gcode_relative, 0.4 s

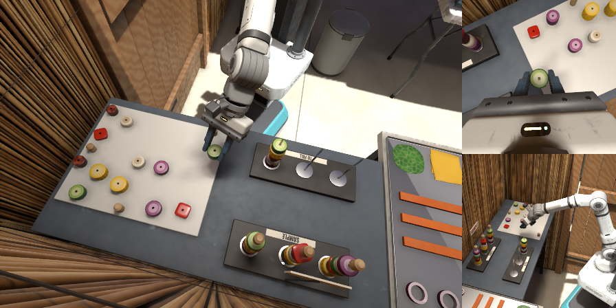R 633 237 109, 54 1 -84, 4 -100 1, 38. Camera 857 415 665, -39 -22 -89, -60 80 6

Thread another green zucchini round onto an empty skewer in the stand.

G91 G1 X-41.2 Y61.4 Z54.8 A0.2 B0.0 C6.2 S35.3
